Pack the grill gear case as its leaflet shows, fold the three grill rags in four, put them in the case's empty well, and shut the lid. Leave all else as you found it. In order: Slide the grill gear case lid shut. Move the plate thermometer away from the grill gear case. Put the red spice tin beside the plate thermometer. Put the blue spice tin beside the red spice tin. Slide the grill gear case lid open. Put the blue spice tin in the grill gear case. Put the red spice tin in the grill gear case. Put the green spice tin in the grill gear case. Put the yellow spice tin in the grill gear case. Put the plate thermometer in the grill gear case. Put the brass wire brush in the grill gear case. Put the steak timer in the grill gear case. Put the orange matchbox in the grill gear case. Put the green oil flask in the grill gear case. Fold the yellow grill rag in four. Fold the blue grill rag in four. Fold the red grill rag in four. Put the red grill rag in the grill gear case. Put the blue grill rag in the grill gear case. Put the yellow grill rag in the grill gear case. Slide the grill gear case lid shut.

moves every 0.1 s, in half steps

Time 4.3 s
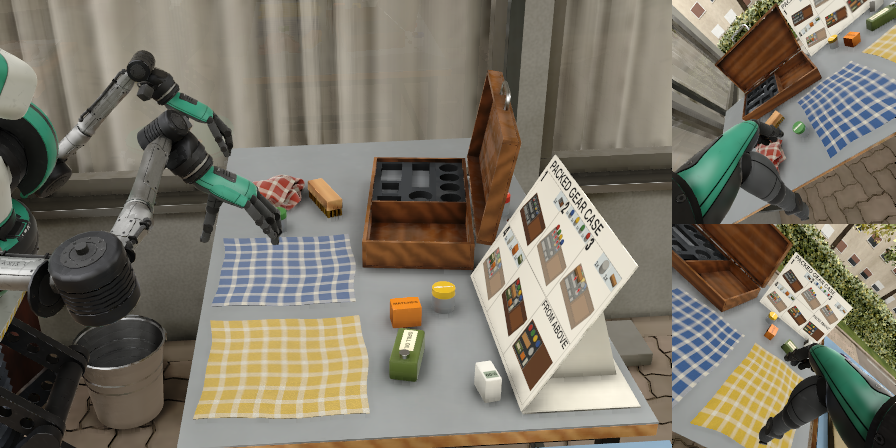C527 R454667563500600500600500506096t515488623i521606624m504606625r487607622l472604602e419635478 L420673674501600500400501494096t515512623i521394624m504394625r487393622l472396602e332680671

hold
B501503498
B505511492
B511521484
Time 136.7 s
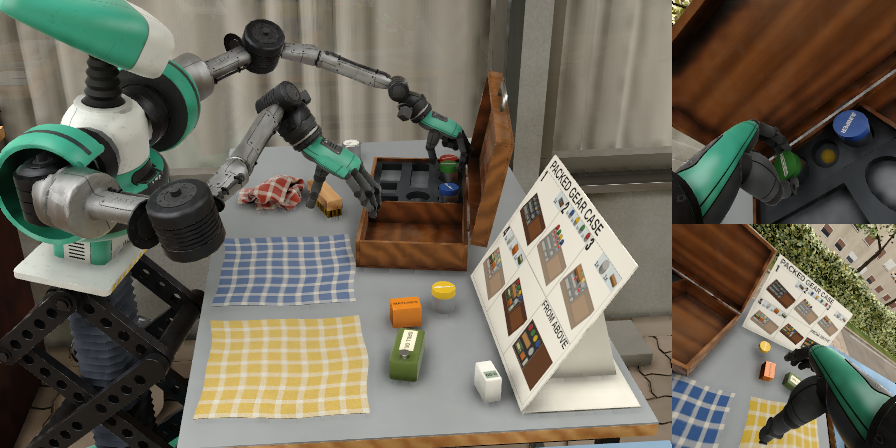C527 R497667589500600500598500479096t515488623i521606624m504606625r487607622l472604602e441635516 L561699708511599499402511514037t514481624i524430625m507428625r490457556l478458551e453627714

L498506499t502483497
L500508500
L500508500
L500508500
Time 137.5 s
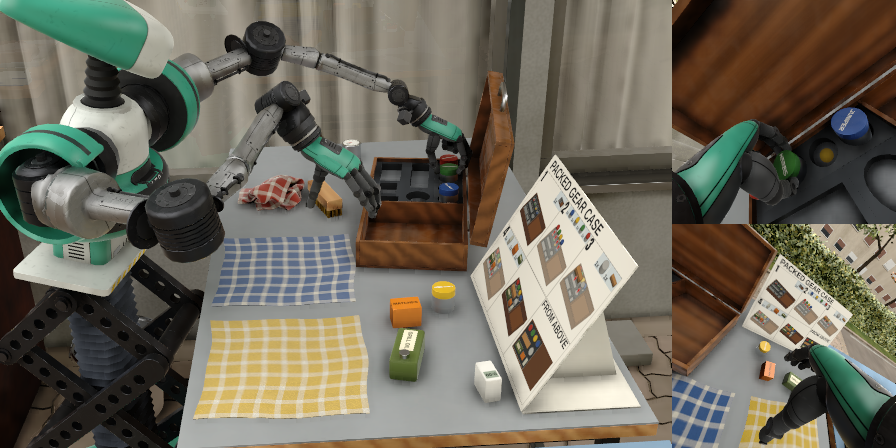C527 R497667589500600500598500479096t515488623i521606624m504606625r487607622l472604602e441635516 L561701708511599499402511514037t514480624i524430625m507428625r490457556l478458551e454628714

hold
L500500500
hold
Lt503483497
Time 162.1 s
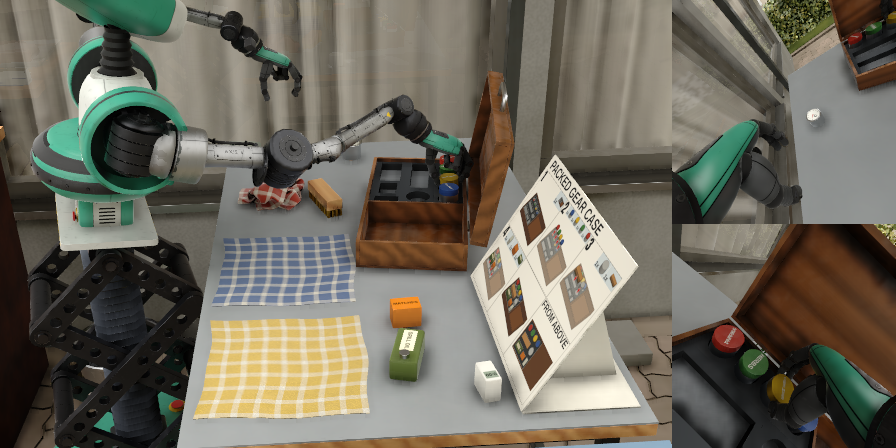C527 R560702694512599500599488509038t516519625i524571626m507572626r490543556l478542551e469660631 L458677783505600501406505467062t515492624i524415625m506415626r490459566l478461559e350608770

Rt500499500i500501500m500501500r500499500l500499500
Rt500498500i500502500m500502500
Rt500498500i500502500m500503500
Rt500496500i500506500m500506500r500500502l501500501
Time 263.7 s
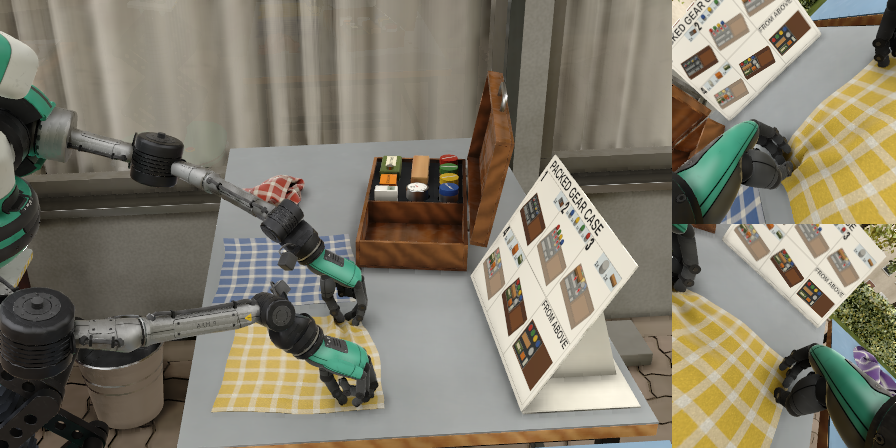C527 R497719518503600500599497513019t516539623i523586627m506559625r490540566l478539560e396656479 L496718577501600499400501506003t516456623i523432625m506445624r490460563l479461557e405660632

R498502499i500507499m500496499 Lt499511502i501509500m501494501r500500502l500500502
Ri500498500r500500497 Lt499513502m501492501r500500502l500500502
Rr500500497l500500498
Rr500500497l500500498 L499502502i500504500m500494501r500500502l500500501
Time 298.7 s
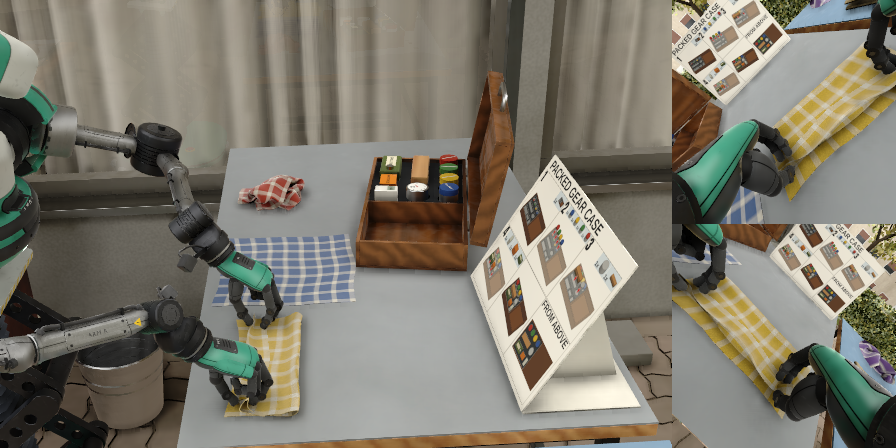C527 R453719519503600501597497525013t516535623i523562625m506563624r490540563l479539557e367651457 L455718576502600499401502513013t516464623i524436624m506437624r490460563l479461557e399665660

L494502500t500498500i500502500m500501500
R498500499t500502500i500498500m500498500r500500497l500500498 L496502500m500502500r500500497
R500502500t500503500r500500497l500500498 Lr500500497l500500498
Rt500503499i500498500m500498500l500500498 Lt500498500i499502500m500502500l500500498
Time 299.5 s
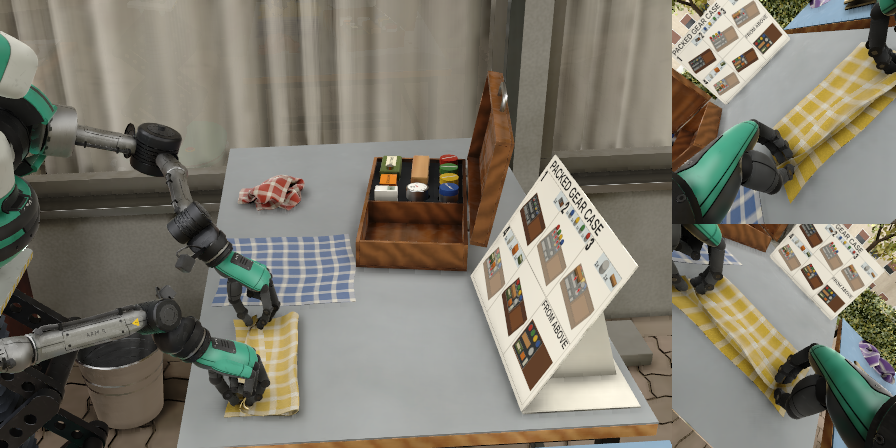C527 R453719519503600501597497525007t515538623i524560625m507560624r490541557l479540552e367651457 L454718576502600499401502513007t516462623i523439625m506440624r490459557l479460552e399665660

Rt500504499m499498499 Lt500497499m500502499l500499499
Rr500502499l500501499 Li500502500r499498499
Lm500502500l500499500
Rm500499500 Ll500499500
Li500502499
Rt501506498i500496499m500497499 Lt500493498i499505499m500504499
Rt501510496i499494498m500495498r499501500 Lt501490497i499506498m500505498
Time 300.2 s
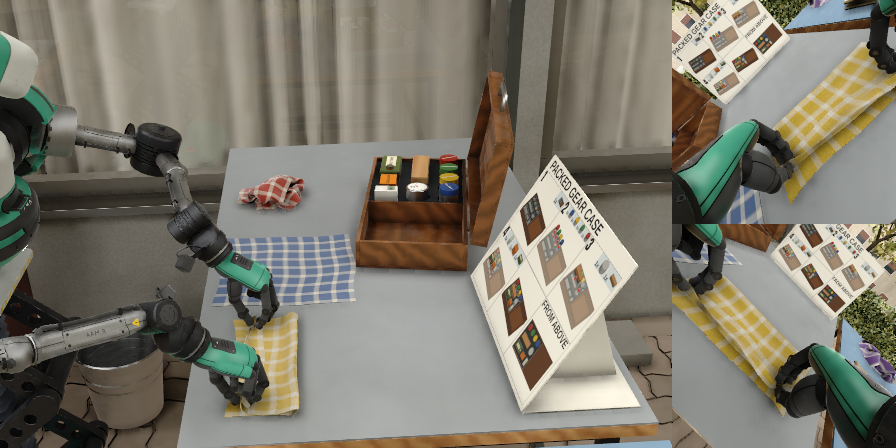C527 R453719519503600501597497525002t516541622i523558624m506558624r490542556l478542551e367651457 L454718576502600499401502513002t516459622i523442625m506443624r490457556l478458551e399665660

Lt501490497m499505498
Rt501509497i499494498m500495498 Lt501490496i499506498m499505498
hold
Lm500505498
Rt501509497
hold
Lm500505498
R501496498 L502496501
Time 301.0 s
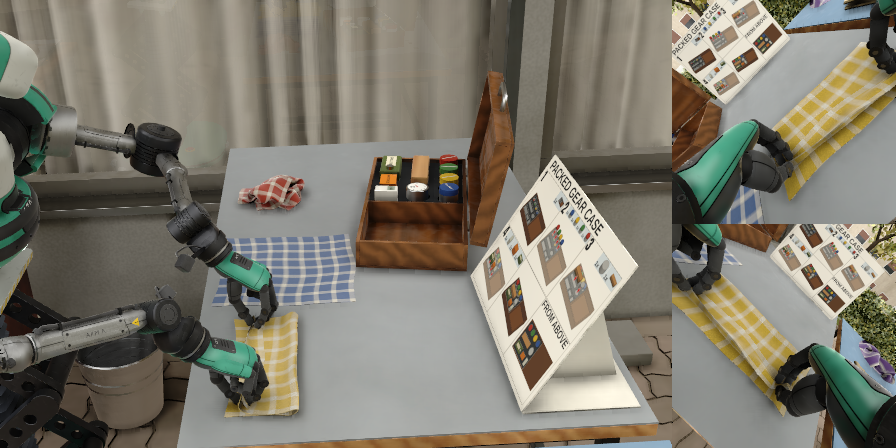C527 R453719519503600501597497525000t516542622i523558624m506558624r490543556l478542551e367651457 L454718576502600499401502513000t516458622i523443624m506444624r490457556l478458551e399665660

R503486499i499493498 L504488500
R504478500 L506478500t501490496
R506472500m500495498 L506472500
R508468501t501509497 L508468501501498498500
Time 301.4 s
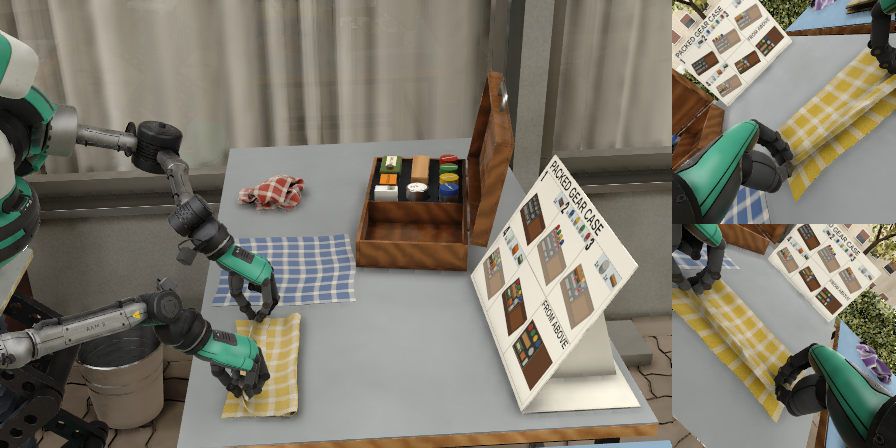C527 R454715519503600501597497525000t516543622i523557625m506557624r490543556l478542551e366650457 L455713576502600499401502513000t516458622i523443624m506444624r490457556l478458551e399664660

R515466501501500498500 L513466500
R521464501501500496500m499495498 L519464501501498496500
R525464501501502496500i499493498 L523464502500500496500
R529462502500502494500 L525462501498500493500
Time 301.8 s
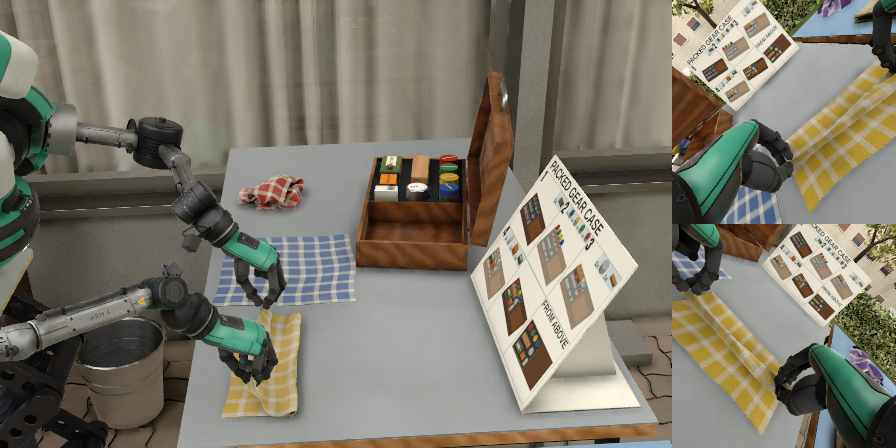C527 R458707519505600501597495524000t515543622i523556625m506557624r490543556l478542551e368649457 L459706576504600499401504512000t516458622i523443624m506444624r490457556l478458551e401661659

R529464502m500494498 L525462501500498494500
R525466501501500496500t501510496 L523466502500498494500
R521472501501500496500 L519472501500498496500
R515480501i499493497 L512480502e504486500
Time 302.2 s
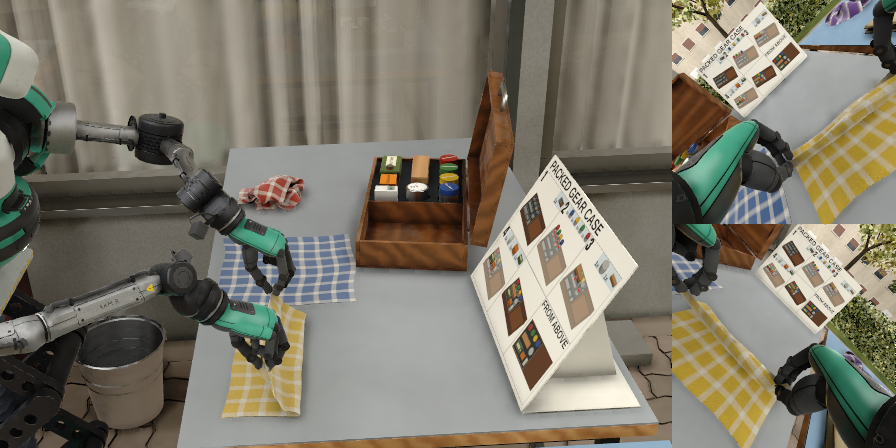C527 R463701520508600502597492524000t516542622i523556625m506556624r490543556l478542551e370649459 L464700576508600499401508511000t516458622i523443624m506444624r490457556l478458551e402659659

Rt501511496
hold
L500500500
Rm499494497
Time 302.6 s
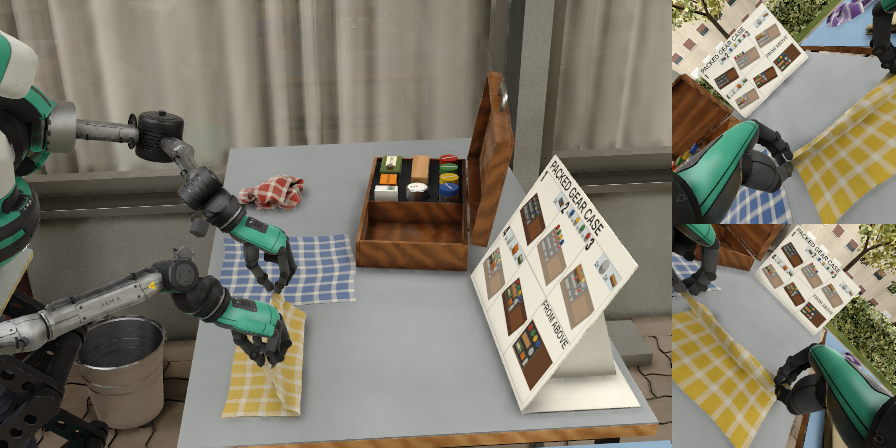C527 R464701520508600502597492524000t515543622i524555624m506556624r490543556l478542551e371649459 L464699576508600499401508511000t516458622i523443624m506444624r490457556l478458551e402657659

hold
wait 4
R513496500501502498500 L511496500499500497500
R527492501501502496500 L523492500500500496500
R538488501502502494500 L535488502498500493500
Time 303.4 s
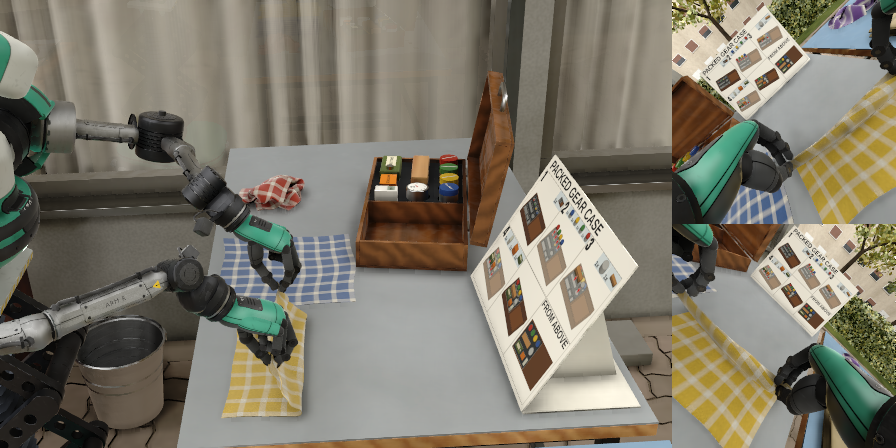C527 R467700520510600502597490523000t515543622i524555624m506556624r490543556l478542551e372649459 L467698576510599499401510510000t516458622i523443624m506444624r490457556l478458551e402657658

R545488499501502492500 L541488504499498491500
R548488498501502492500 L544490503500498489500
R547492500502500490500 L542494503500498489500
R545498499503500491500 L542500503498500489500
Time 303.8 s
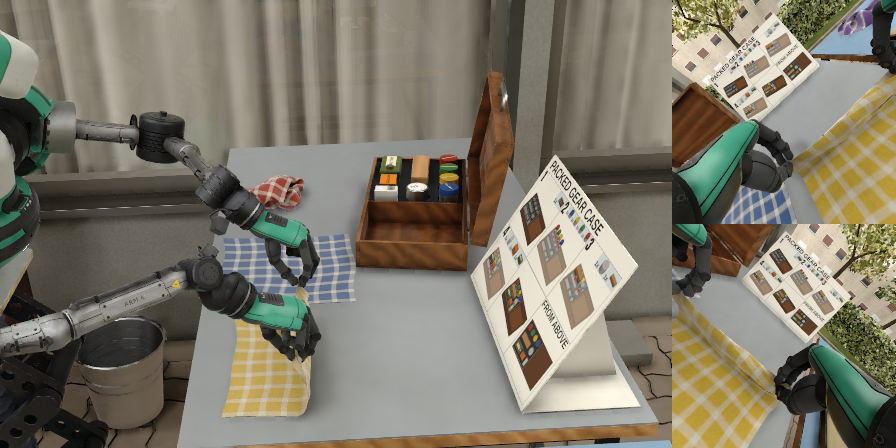C527 R477698520516599503596484522000t515543622i524555624m506556624r490543556l478542551e377651462 L477696577517599499402517509000t516458622i523443624m506444624r490457556l478458551e403657656

R545504499502502490500 L542506503498500489500
R544508501502502488500e520506514 L540512502500498489500e503500491
R542512501502502488500 L537514503500498489500
R539516499502502488500 L535516502499500487500
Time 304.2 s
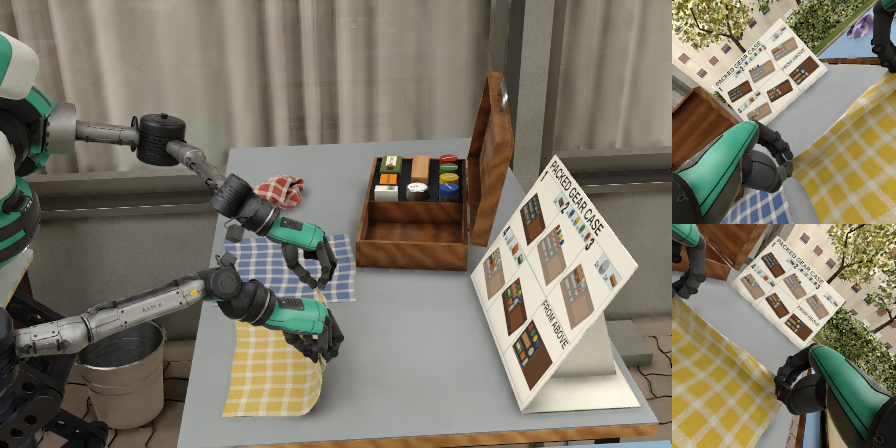C527 R487700520523597505595477521000t515543622i524555624m506556624r490543556l478542551e381653465 L485699577524597498403524509000t516458622i523443624m506444624r490457556l478458551e404657654

R536520500502502488500 L533522502499500487500
R533524502503500486500 L532524501499498487500
R533526502503500486500 L530524500498498489500
R532528499503502486500 L530526500498500489500
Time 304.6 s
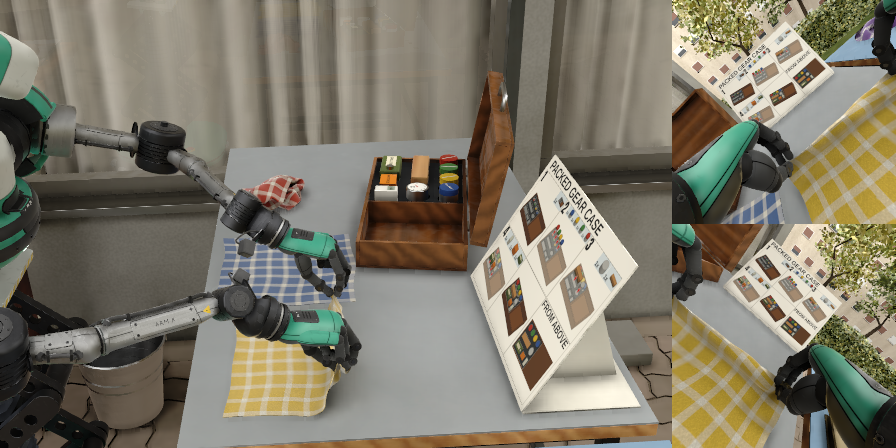C527 R494705520531595507593468520000t515543622i524555624m506556624r490543556l478542551e384656468 L492704577532595497406532508000t516458622i523443624m506444624r490457556l478458551e404660651

R534526500503502486500 L531526503499500487500
R532526499502502488500 L529526502499498487500
R532526501502500488500 L529526502500498487500
R528522500502500488500 L525522501500500489500
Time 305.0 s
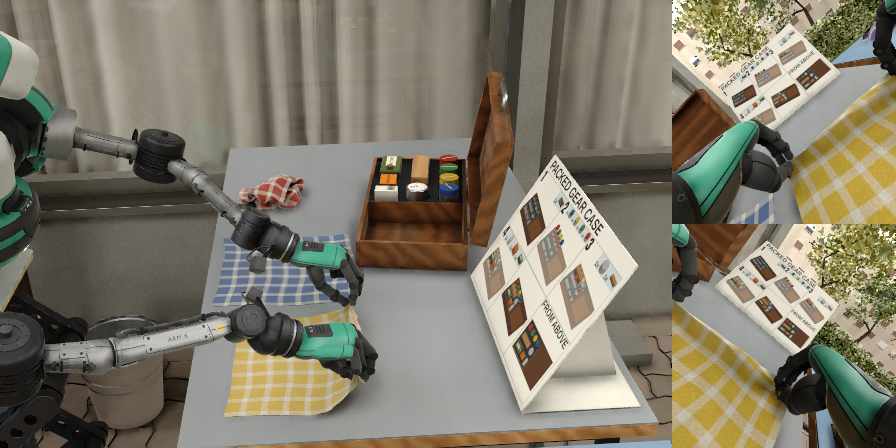C527 R501710520539592508590460519000t515543622i524555624m506556624r490543556l478542551e387661472 L499709578540592497409540507000t516458622i523443624m506444624r490457556l478458551e403664648

R522518499502502490500 L519516501498500493500
L508508501500500496500
R504502501501500498500
R500498500
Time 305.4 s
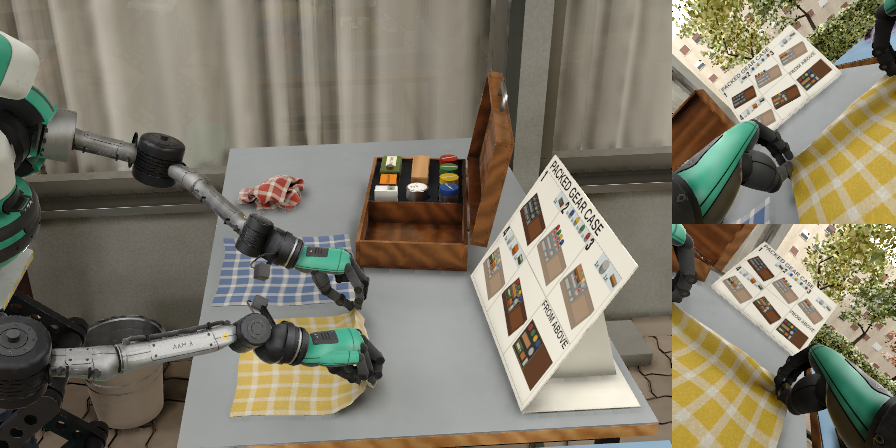C527 R504712520542590509589457518000t515543622i524555624m506556624r490543556l478542551e388664474 L501711578542590497410543507000t516458622i523443624m506444624r490457556l478458551e403665646

hold
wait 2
Rt501506498i499497499m500497498r500499501l500500501 Lt500495498i500503499m500502499r500500501l501501501
Rt500494501i500506501m500505500r500499502l500499503 Lt499506501i500495500m500494500r500501504l501502504
Rt500484502i500513501m501512501r501496506l501498507 Lt499516502i501489501m500488501r500502508l500501505
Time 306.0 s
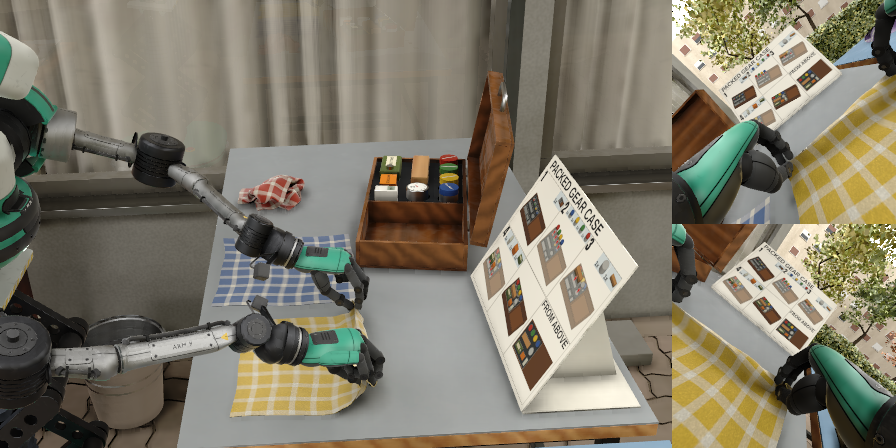C527 R504712520542590509589457518002t515541623i524558625m506558624r490542558l478541553e388664474 L501711578543590497410543507004t516460622i523441624m506442624r490458559l479460553e403665646

Rt500481502i500514501m501513501r500498508 Lt499518503i501488501m500487502r500501505l501502507
Ll500501505
Rt500494500i500504500m500503500l500499502 Lt500506501r500500502l501501503
Rr500500502l500500502
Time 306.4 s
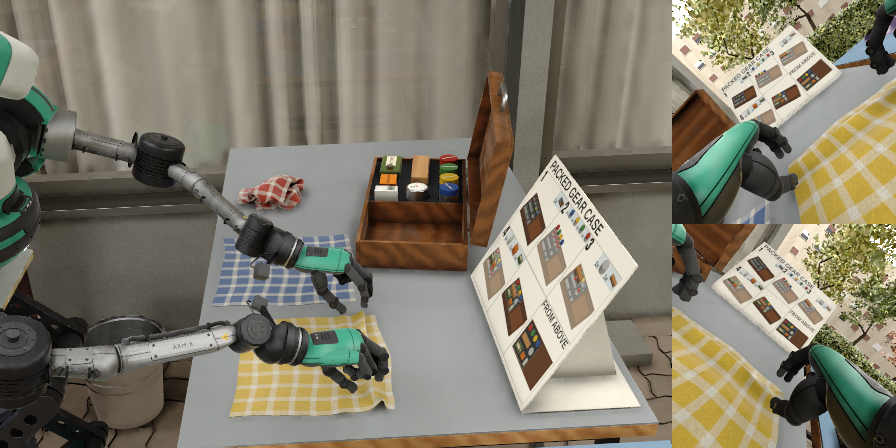C527 R504712520542590509589457518030t515525624i524570625m507570625r490540565l478539559e388664474 L501711578543590497410543507031t515476625i524431625m506431626r490459564l479461559e403665646

Lr500500502
Lr500500502
hold
Lr500501501
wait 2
R496486500t500497500i500502500m500502500 L497486501t500502500i500498500m500498500
R491472501t500496500i500503500m500503500 L492472499e503482510
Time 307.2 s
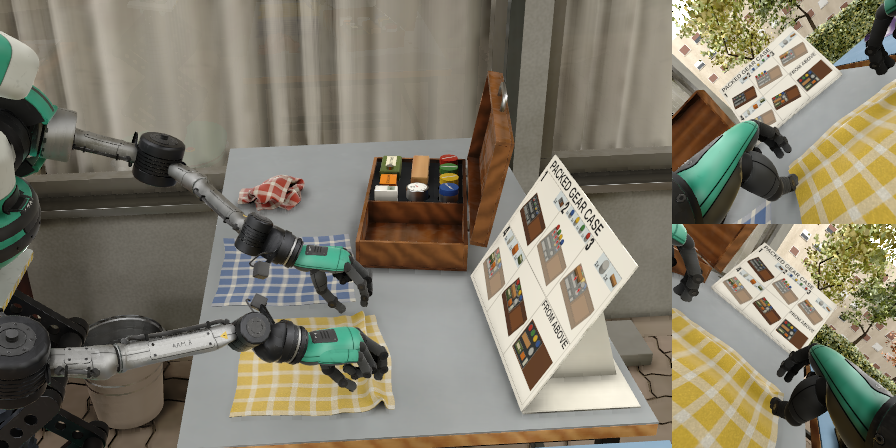C527 R503711520542590509589457518032t515523624i524571625m506570625r490540566l478539560e387663473 L500709578543590497410543507033t515477625i524430625m506430626r490460566l479461559e403665646

R484464498499500504500t500494500i500505500m500505500 L485464501500500504500t500505500i500495500m500495500
R475468499498502510500t500497500i500502500m500503500 L477468500501498509500t500502500i500498500m500498500
R470482500497502514500t500496500i500504500m500504500 L470482500501498515500t500504500i500495500m500495500
R470494500498500518500i500502500 L469494497500498517500t500501500i500499500m500499500
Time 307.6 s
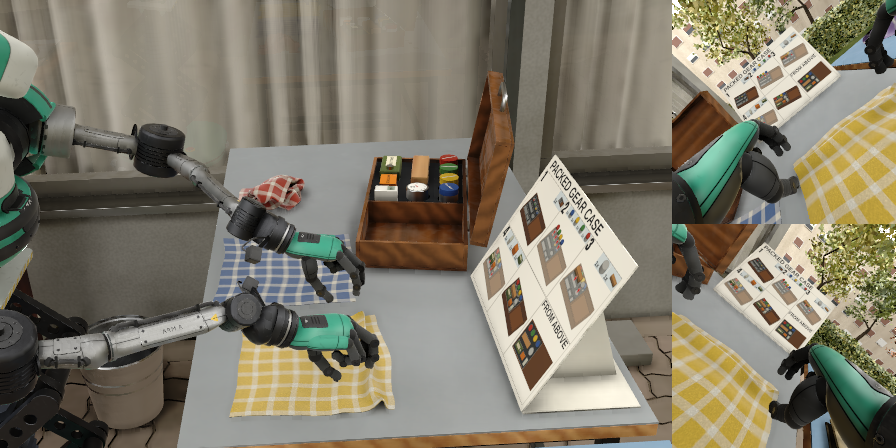C527 R498706520536593507591464518041t515519624i524575625m507575625r490540566l478539560e386659471 L495704578536593497407536506041t515481625i524425625m506425626r490460566l479461559e403661649

R470504500497500520500t500497500i500504500m500504500 L471504498501498520500t500504500i499496500m500496500
R470506500497502520500i500502500m500502500 L471506498501498522500t500502500i499499500m500499500
R468506499495502519500t500497500i500503500m500503500 L469504497501500522500t500504500i500496500m500496500
R468504499495502519500 L468504499501500520500t500502500i500499500m500499500
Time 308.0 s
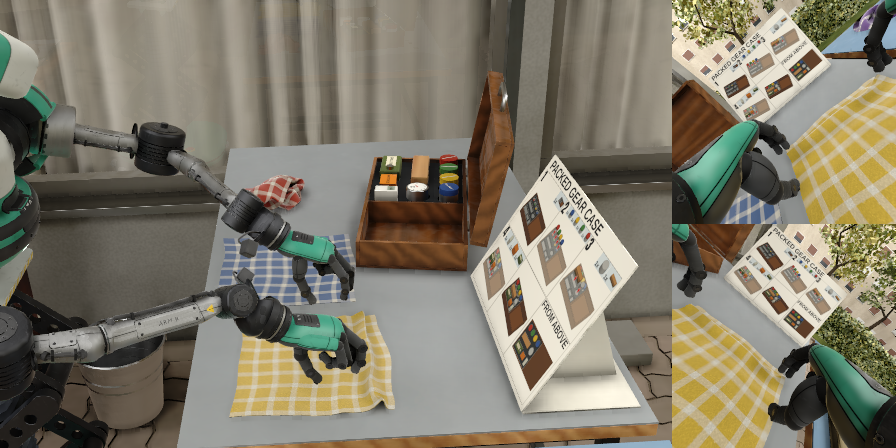C527 R491707520522597504596477518047t515516624i524578625m507578625r490540566l478539560e385657469 L488705577522597498403522506047t515484625i524422625m506422626r490460566l479461559e404661649

R470506500497502520500t500497500i500503500m500503500 L468506499501498520500t500504500i500496500m500497500
R470506500497500520500 L470506500501498520500t500502500i500499500
R470506500497500520500t500497500i500502500m500502500 L471506498501498520500t500503500i500497500m500497500
R472506500495502519500i500502500m500502500 L471506498501498520500e503490497
